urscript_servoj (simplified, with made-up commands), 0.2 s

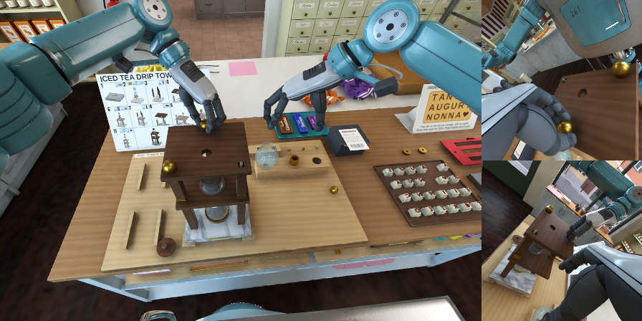R joints 78 49 -63 102 98 -73 -25, 466 -160 1122, 0 0 -100, 26 97 0, 90, tips 15 -7 124, 23 96 127, 7 100 125. L joints 93 10 -86 49 126 -92 -89, 504 38 1106, -2 -3 -100, 62 78 -3, 19, tips 16 -30 124, 23 -64 125, 6 -64 125. Torso joints 387. Base. Camera 119 -8 1438, 63 -6 -78, -10 -100 0
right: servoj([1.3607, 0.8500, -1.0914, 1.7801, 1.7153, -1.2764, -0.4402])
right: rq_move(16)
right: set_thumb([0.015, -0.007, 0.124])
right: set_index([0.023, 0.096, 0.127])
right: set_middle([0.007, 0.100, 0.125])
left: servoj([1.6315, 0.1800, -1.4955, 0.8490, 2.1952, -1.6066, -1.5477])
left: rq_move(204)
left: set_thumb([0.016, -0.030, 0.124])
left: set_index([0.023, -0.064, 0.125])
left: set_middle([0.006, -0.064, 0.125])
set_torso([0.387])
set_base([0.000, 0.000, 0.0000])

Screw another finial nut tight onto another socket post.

right: servoj([1.3595, 0.8516, -1.0906, 1.7800, 1.7169, -1.2756, -0.4422])
right: rq_move(15)
right: set_thumb([0.015, -0.006, 0.124])
right: set_index([0.024, 0.100, 0.125])
left: servoj([1.6485, -0.0160, -1.5031, 0.5173, 2.1490, -1.8470, -1.8793])
left: rq_move(244)
left: set_thumb([0.014, -0.040, 0.122])
left: set_index([0.023, -0.060, 0.124])
left: set_middle([0.006, -0.059, 0.124])
